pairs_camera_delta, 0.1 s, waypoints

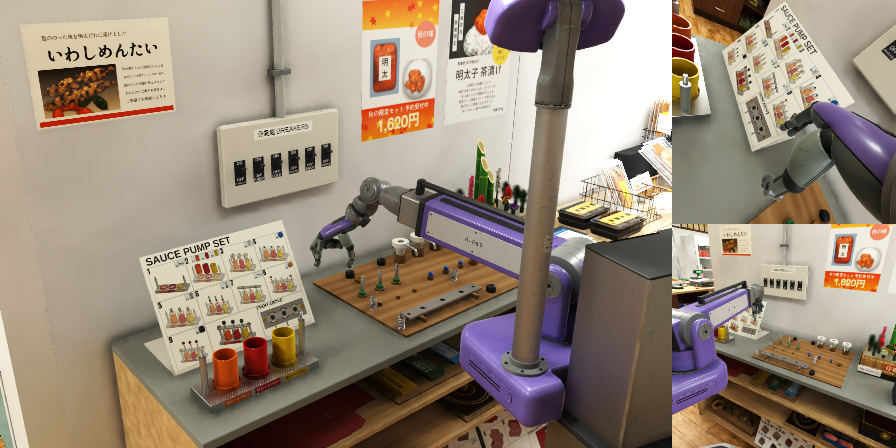R -8 102 1776, 1 94 35, -98 -7 19, 70, tips 15 5 122, 24 90 123, 7 90 123, -9 32 79, -18 32 70. Base. Camera 925, 0 -93 -36

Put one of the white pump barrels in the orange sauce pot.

position x=+49 y=-28 z=+89 rotation rx=+0.3 ry=-2.5 rz=-0.9 grip=-1 thumb thumb_x=+0 thumb_y=+1 thumb_z=+0 index index_x=-1 index_y=+0 index_z=-1 middle middle_x=+0 middle_y=-1 middle_z=+0 ring ring_x=+0 ring_y=+0 ring_z=-1 little little_x=+0 little_y=+0 little_z=+1 | base forward=+0 left=+0 turn_left=+0.0
